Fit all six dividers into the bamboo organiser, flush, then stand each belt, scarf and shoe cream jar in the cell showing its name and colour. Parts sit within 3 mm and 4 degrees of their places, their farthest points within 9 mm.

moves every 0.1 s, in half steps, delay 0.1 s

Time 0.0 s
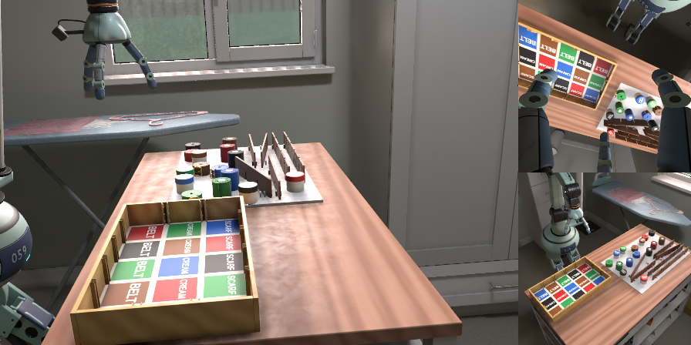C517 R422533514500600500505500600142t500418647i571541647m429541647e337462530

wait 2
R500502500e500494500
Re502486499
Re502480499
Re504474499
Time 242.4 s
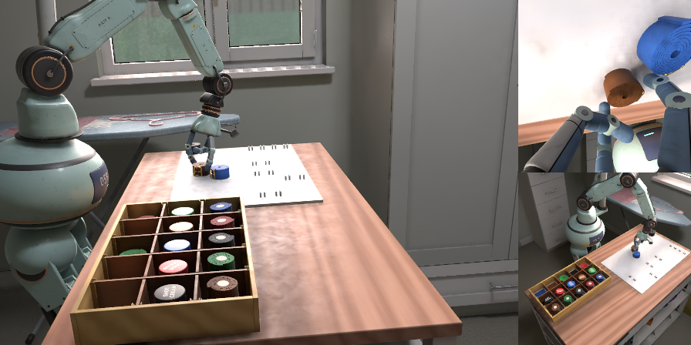C517 R446608629470593481458469415056t500528603i560535647m492505647e429475614

hold
hold
Ri493496500m501499500
hold
Ri493496500
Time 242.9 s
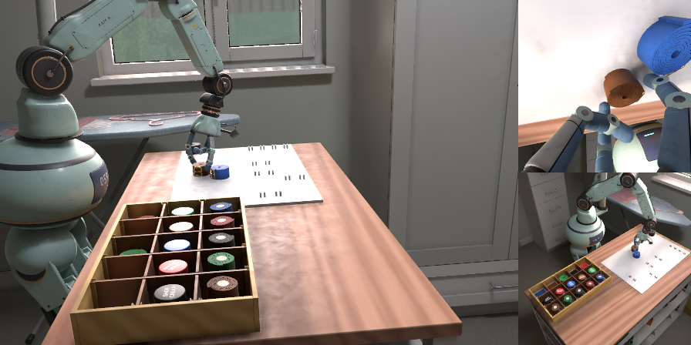C517 R446608629470594481458469415055t500528603i559534647m492505647e429475614

hold
Ri496497500m501500500
Ri494496500m503500500
Ri493496499m504500499
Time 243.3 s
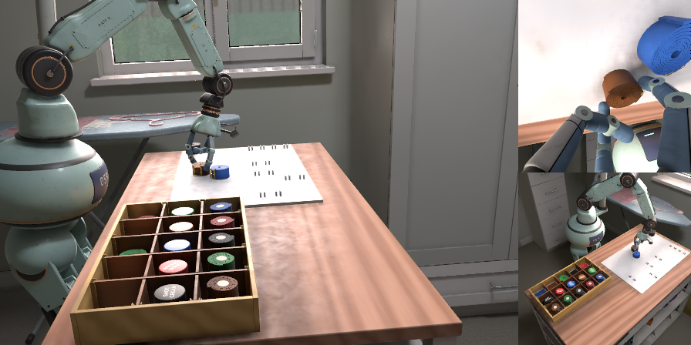C517 R446608629470594481458469415050t500528603i554531647m492504647e429475614

Ri492496499m505501499
Rm506501498
Ri492497501m508502497
Rm509502496
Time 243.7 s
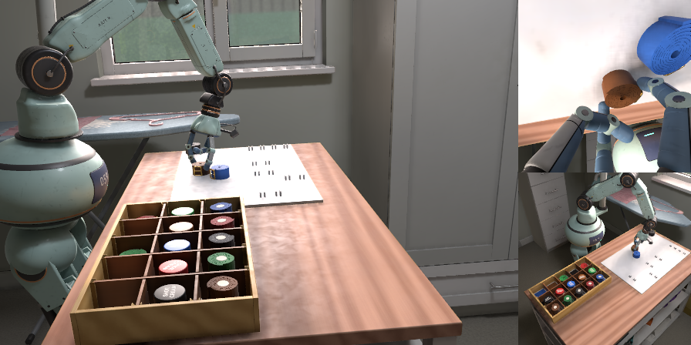C517 R446608629470594481458469415049t500528603i552529646m492504648e429475614

hold
R500498500
R500482500
R500462500
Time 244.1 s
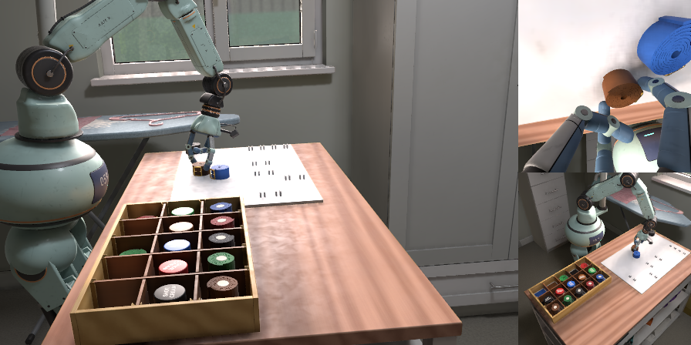C517 R446608629470594481458469415049t500528603i553530646m493503646e429475614

R499432498
R500414490498502501500
R499426453498508501500
R498456413498516501500
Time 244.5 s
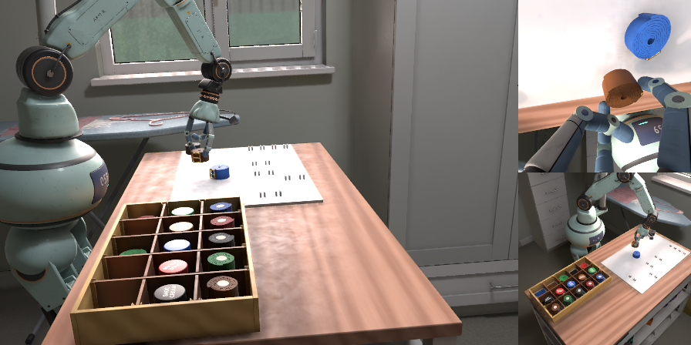C517 R446595628470594481457469415049t500528603i553530646m493503646e423466609

R501482393500522500500
R502494388500526500500
R499498387498530501500
R497498388497530500500
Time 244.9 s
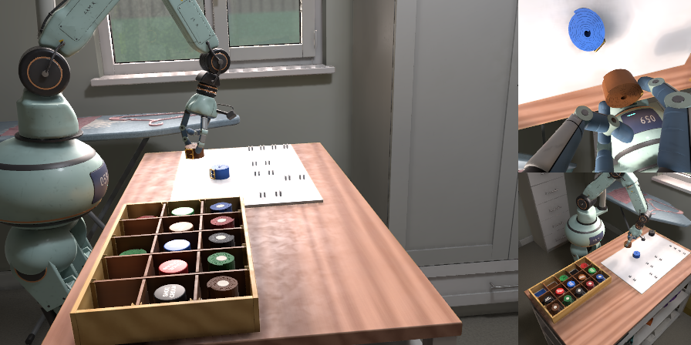C517 R446589607468594486444469423048t500528603i553530646m493503646e422458595

R499500387497530500500
R499500387498530501500
R499500387498530501500
R499498387499530498500
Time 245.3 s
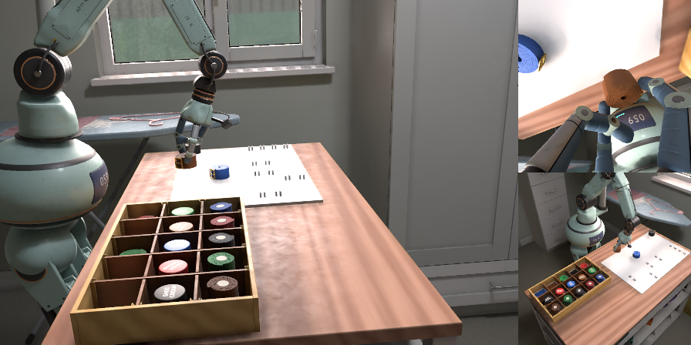C517 R445589583465593494428469438049t500528603i553530646m493503646e423455580

R499498387497530500500
R497500388498528501500
R499500387498530501500
R499500387497530500500
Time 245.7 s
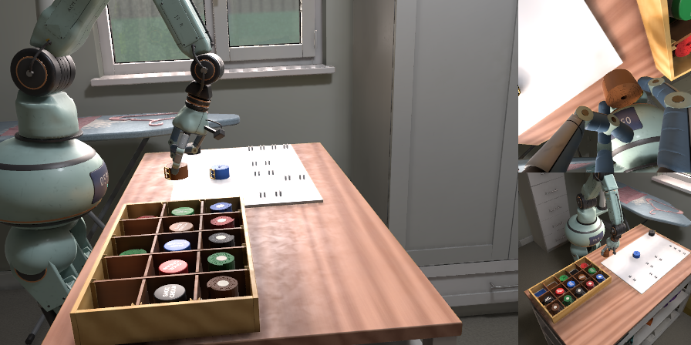C517 R444588558464593502416469456048t500528603i553530646m493503646e422455565

R499500387497530500500
R500500386497530500500
R499500384498528501500
R499500387498528501500
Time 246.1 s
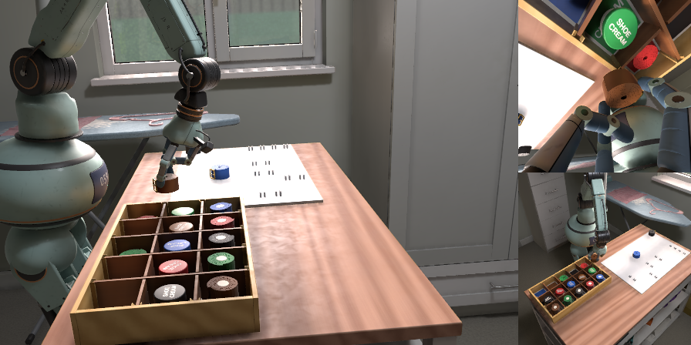C517 R444588534466593510408469477049t500528603i553530646m493503646e421458550

R497500388498530501500
R499498390499530498500
R499498387499530498500
R497500388498530501500
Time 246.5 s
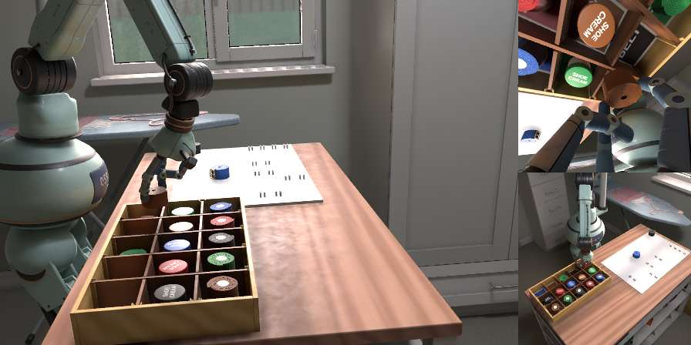C517 R444588510469593518405469498048t500528603i553530646m493503646e420463534

R499502387498530501500
R499500390497528500500
R497498388497528500500
R497500388500530500500
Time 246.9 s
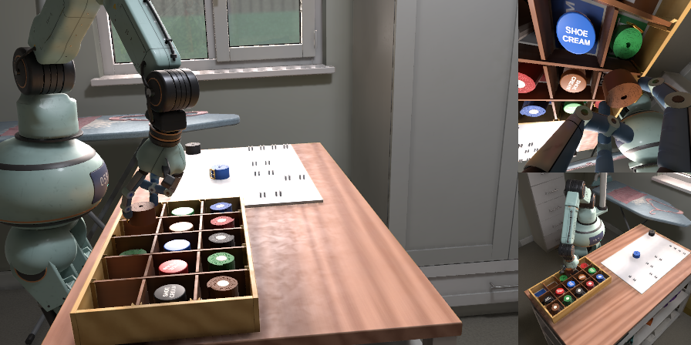C517 R443588485473593524407468520048t500528603i553530646m493503646e417472519

R498502393500528500500
R497506398497522500500
R498510418497514500500
R498516438500508500500
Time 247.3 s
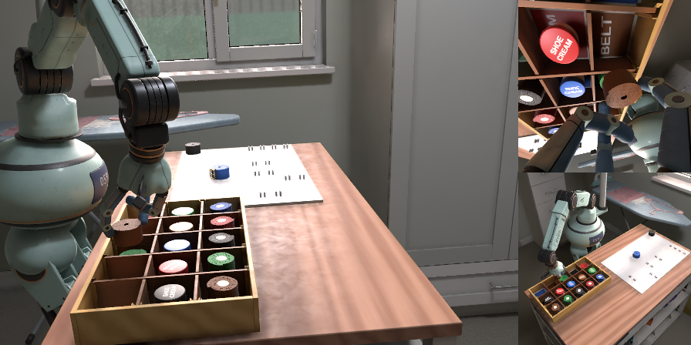C517 R443589462479593529413468538049t500528603i553531646m493503646e414486506

R501518462
R501518479
R501512492497500500500
R500506500
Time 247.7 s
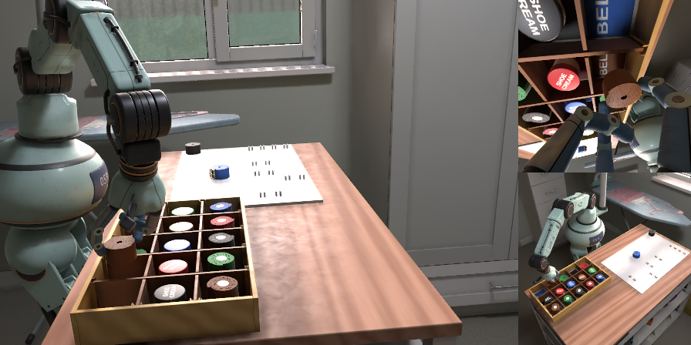C517 R443592452480593530415468541048t500528603i553531646m493503646e413497500

hold
R500500500
hold
hold
R500502500500502497500
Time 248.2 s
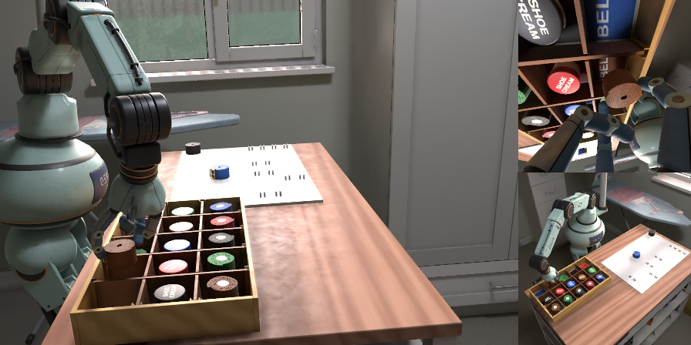C517 R443593452480593529415468541049t500528603i553531646m493503646e413497500

R500510500499504496500
R500526500499506496500
R502542499500506497500
R500554500
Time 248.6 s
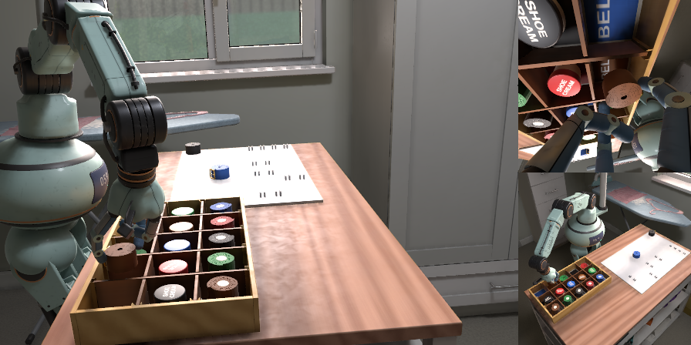C517 R443596452483594530415471544048t500528603i553531646m493503646e413497499

R500556500
R500546500
R500530500
hold
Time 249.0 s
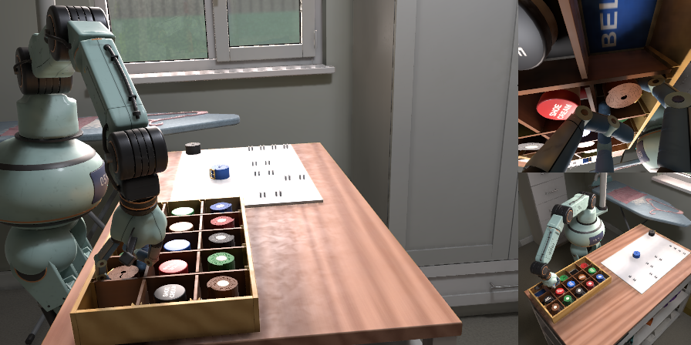C517 R443607452484594531416471545048t500528603i553531646m493503646e414505497

R500502500
hold
hold
Ri507504500m498501500
Ri509505500m496502500
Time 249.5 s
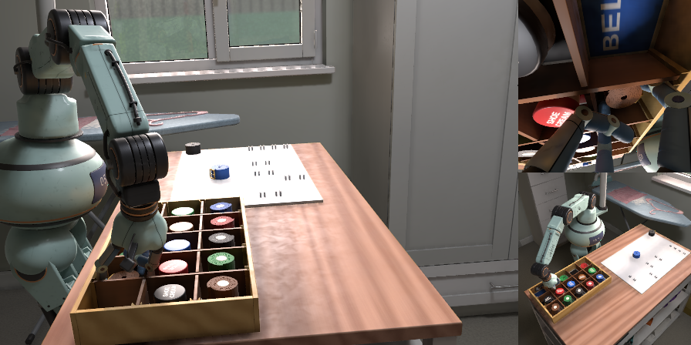C517 R443609452484594530416471545049t500528603i553531646m493503646e414506497

Ri510506499m495503500
Ri509505498
Rm499501501
R499500498m500499501
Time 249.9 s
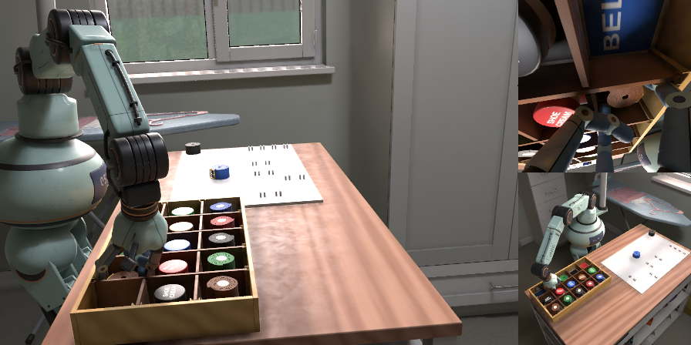C517 R443609452484594530416471545057t500528603i560535647m491506646e414506497

R499500498m502497502
Ri505502498m503496501
Ri504501498m504495500
Ri503500498m504495498
Ri503499498m502496497
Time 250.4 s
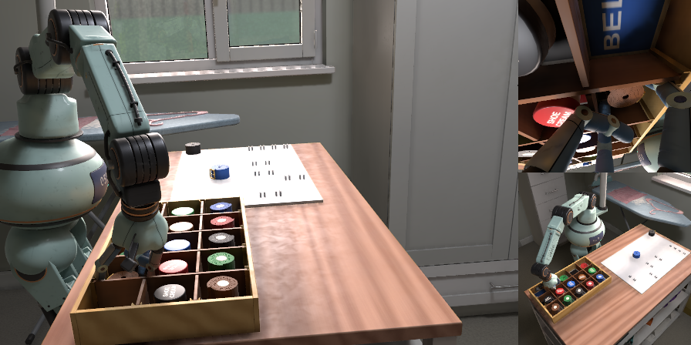C517 R443609452484594530416471545054t500528603i559535646m493503648e414506497

Ri503499498m497499499
Rm492502500
R499496498i505501499m493503500
R499482498i507503500m493504500
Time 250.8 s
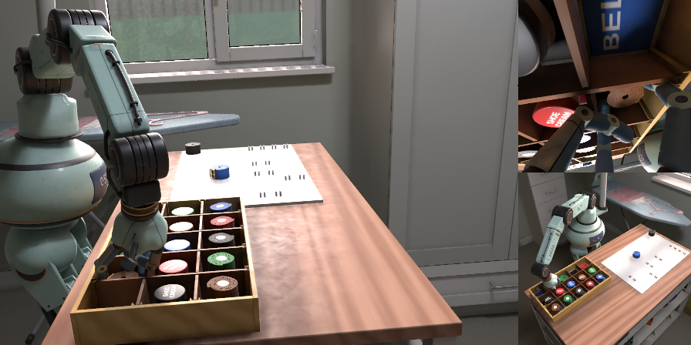C517 R443609452484594530416471545053t500528603i557533646m492503646e414506497

R500462500i505503500m494504500
R501438512500498500500i504502501m497503502
R503426530500494500500m502500501
R507442565500484500500i498500501m505498501
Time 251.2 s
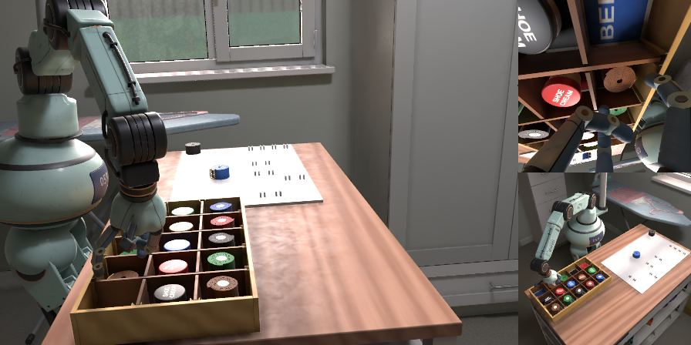C517 R443599454484594530415471544061t500528603i563535646m486507647e413499499

R510468595500474500500i497499500
R513488609500468500500
R513496611500466500500
R513500611500464500500
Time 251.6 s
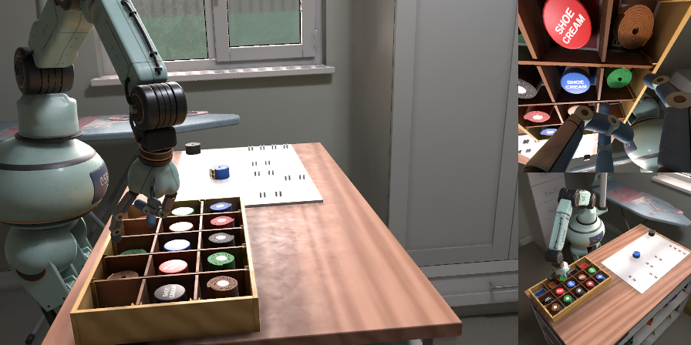C517 R445593474479594525408472527056t500528603i560535647m491505647e416481511

R511498613503464500500
R511498610503464500500
R513500611500464500500
R513500611500466500500
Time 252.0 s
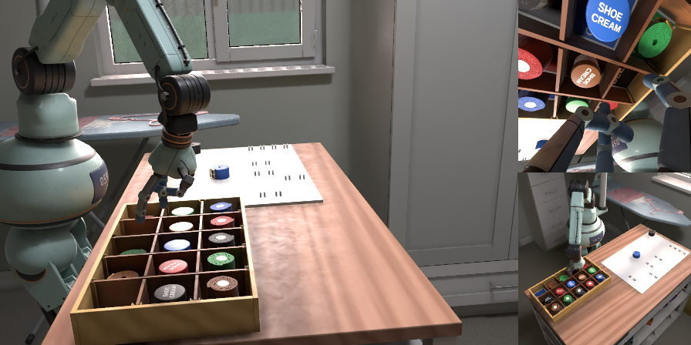C517 R448593498473594518404472500056t500528603i560535647m491505647e421471525

R513498611502466499500
R511498610502464499500
R510498611503464500500
R511498613503464500500
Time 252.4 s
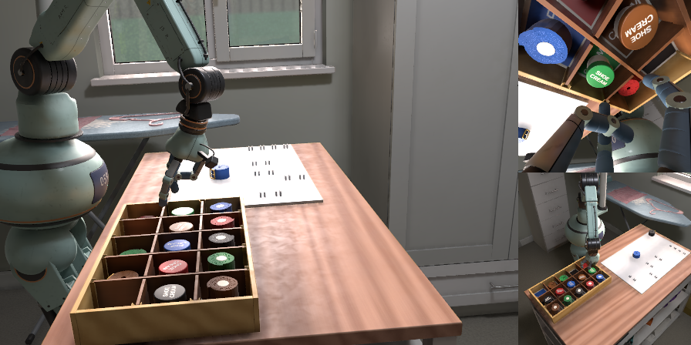C517 R450592523469595510407472474056t500528603i560535647m491505647e424464541

R511498610500466500500
R511500610500466500500
R513500611502464499500
R513500611503464500500
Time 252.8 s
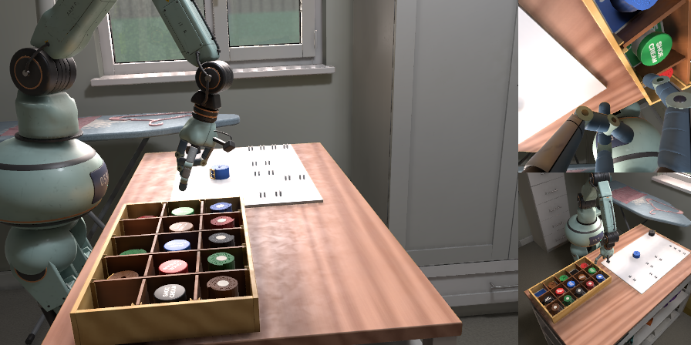C517 R453592547467595501418472450056t500528603i560535647m491505647e426460557

R510498611503464500500
R510498611502466499500
R511498610502466499500
R513500611503464500500
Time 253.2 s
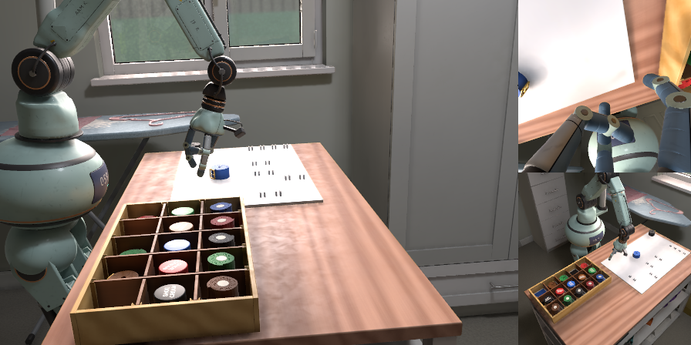C517 R455592571468595493434473430056t500528603i560535647m491505647e427459572

R511500613503464500500
R510500611502466499500
R511500610502466499500
R510502608503468500500
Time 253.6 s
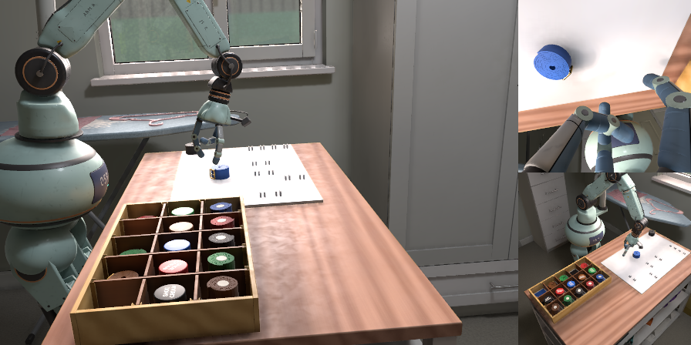C517 R458592595472595485456473415056t500528603i560535647m491505647e427461588

R509504599503472500500
R508510582502482499500
R506516561500492500500
R504518535501496502500
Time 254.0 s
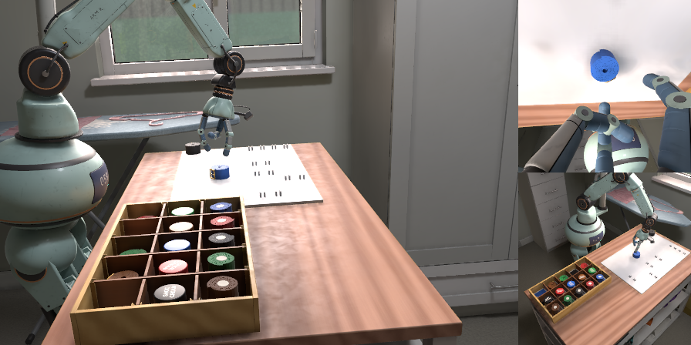C517 R460593615475595480472473408056t500528603i560535647m491505647e427465600

R502518519
R500512507
R501506502
hold
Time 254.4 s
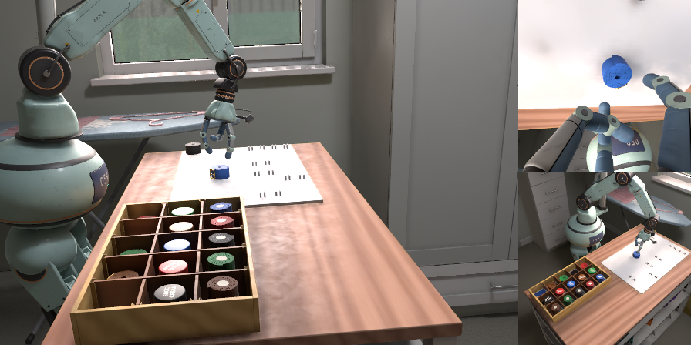C517 R460596619474595480473473407056t500528603i560535647m491505647e429469604

hold
hold
hold
R499506498
R499514498502500499500
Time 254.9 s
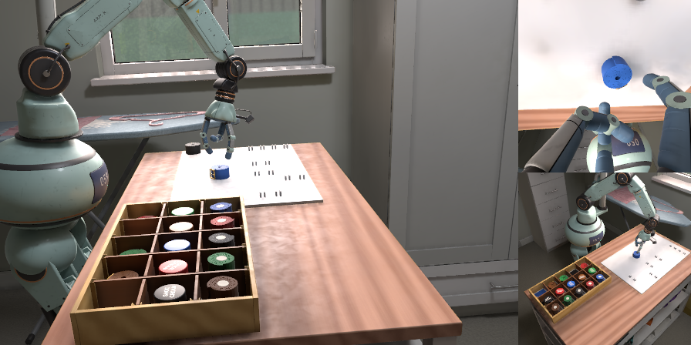C517 R460596619474595481473474407056t500528603i560535647m491505647e429469604

R500524500
R500534500
R500540500
R500538500
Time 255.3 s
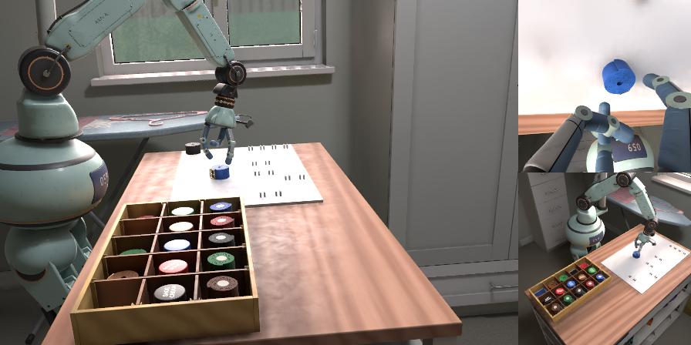C517 R460602618475595481473474407056t500528603i560535647m491505647e431472605

R500530500
R500518500
R500508500
hold
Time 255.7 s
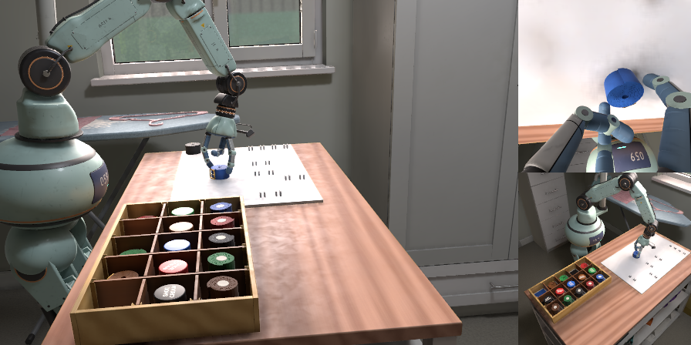C517 R460608618475595481473474407056t500528603i560535647m491505647e434476606

hold
hold
Ri492496500m502499500
hold
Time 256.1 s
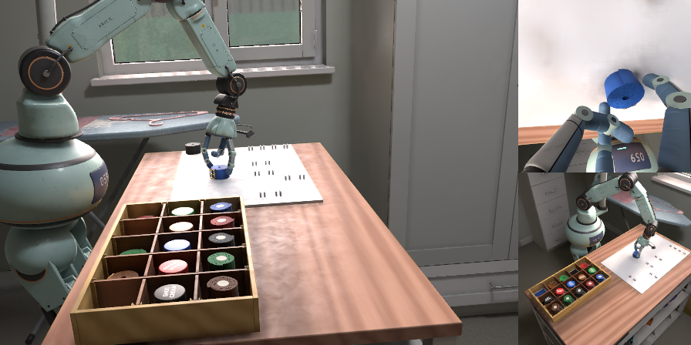C517 R460608618475595481473474407056t500528603i560534647m491505647e434476606

Ri493496500
Ri496497500
Ri495497500m502500499
Ri493496500m503500498
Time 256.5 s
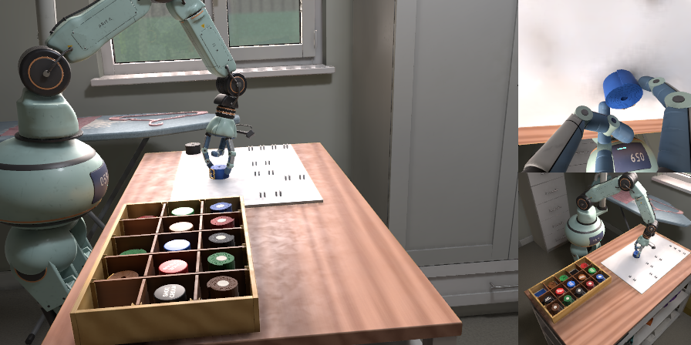C517 R460608618475595481473474407050t500528603i554531646m492504647e434476606

Ri492496501m504500498
Ri492496501m505501498
Ri492496501m506502498
Rm508503498
hold
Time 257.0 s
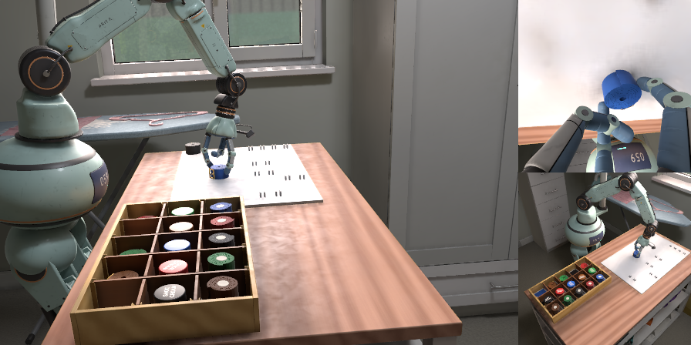C517 R460608618475595481473474407049t500528603i552529647m492503647e434476606

hold
R500482500
R500460500
R499432498
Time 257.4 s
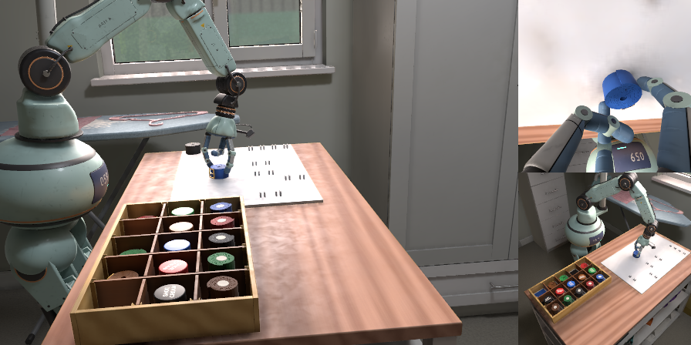C517 R460607618475595481473474407049t500528603i552530647m492504647e433475606

R497414490
R493428455
R489456417
R488480396500502500500
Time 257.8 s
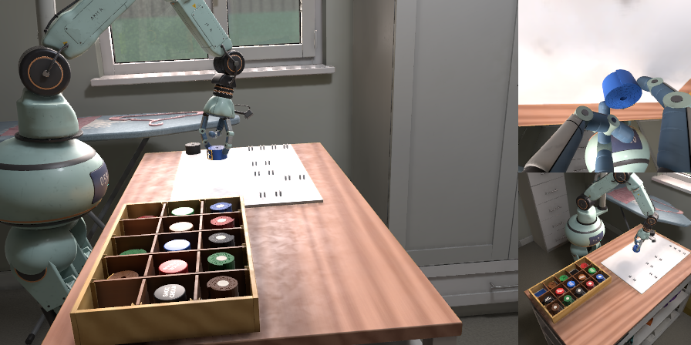C517 R459591614475595481472475407049t500528603i552530647m492504647e426464600

R487492391
R485498393498502501500
R484500391
R486500390
